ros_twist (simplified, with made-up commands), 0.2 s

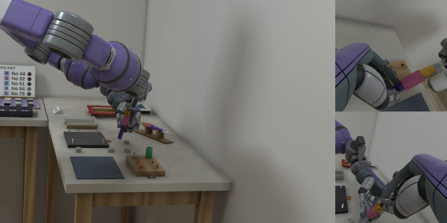R 483 -6 198, -8 58 -81, 49 73 47, 3, tips 15 38 124, 24 56 126, 6 55 125, -10 43 56. L 478 61 111, -34 -82 -46, -93 24 28, 7, tips 15 -35 123, 25 -57 126, 7 -58 125, -10 -42 56. Base. Camera 217 -1682 528, 22 96 -20, 97 -21 8

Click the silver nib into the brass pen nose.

right_twist: {linear: {x: -0.005, y: 0.014, z: -0.027}, angular: {x: 0.12, y: 0.01, z: 0.01}}
right_gripper: {position: 0.000}
right_thumb: {thumb_x: 0.005, thumb_y: 0.002, thumb_z: 0.000}
right_index: {index_x: -0.003, index_y: -0.007, index_z: -0.005}
right_middle: {middle_x: 0.000, middle_y: 0.000, middle_z: 0.000}
right_ring: {ring_x: 0.000, ring_y: 0.000, ring_z: 0.000}
left_twist: {linear: {x: 0.000, y: 0.000, z: 0.000}, angular: {x: 0.00, y: 0.00, z: 0.00}}
left_gripper: {position: 0.000}
left_thumb: {thumb_x: 0.000, thumb_y: 0.000, thumb_z: 0.000}
left_index: {index_x: 0.000, index_y: 0.000, index_z: 0.000}
left_middle: {middle_x: 0.000, middle_y: 0.000, middle_z: 0.000}
left_ring: {ring_x: 0.000, ring_y: 0.000, ring_z: 0.000}
cmd_vel: {linear: {x: 0.000, y: 0.000}, angular: {z: 0.00}}
